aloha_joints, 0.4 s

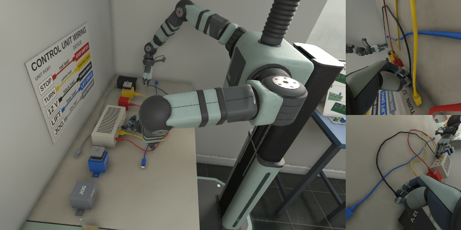R joints 111 32 -15 75 -28 -37 -113, 471 -421 43, 10 -30 -95, -2 95 -31, 5, tips 12 30 104, 20 47 105, 4 49 105, -8 36 47. L joints 86 14 35 97 -30 30 -152, 504 -34 33, 81 -12 -58, 14 99 0, 0, tips 18 -39 103, 24 -51 108, 5 -36 102, -8 -35 50. Torso joints 776. Base. Camera 339 645 660, -3 -79 -61, -99 -5 11
[1.498, 0.249, 0.605, 1.693, -0.517, 0.521, -2.656, 0.00, 0.018, -0.039, 0.103, 0.024, -0.051, 0.108, 0.005, -0.036, 0.102, -0.008, -0.035, 0.050, 1.932, 0.552, -0.265, 1.316, -0.484, -0.642, -1.964, 0.07, 0.012, 0.030, 0.104, 0.020, 0.047, 0.105, 0.004, 0.049, 0.105, -0.008, 0.036, 0.047, 0.776, 0.000, 0.000, 0.000]

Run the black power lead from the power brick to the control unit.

[1.510, 0.243, 0.614, 1.631, -0.490, 0.481, -2.615, 0.00, 0.016, -0.054, 0.096, 0.017, -0.032, 0.101, 0.005, -0.033, 0.100, -0.008, -0.036, 0.048, 1.922, 0.553, -0.257, 1.300, -0.484, -0.651, -1.959, 0.00, 0.013, 0.048, 0.097, 0.018, 0.039, 0.102, 0.004, 0.040, 0.100, -0.008, 0.036, 0.047, 0.776, 0.000, 0.000, 0.000]
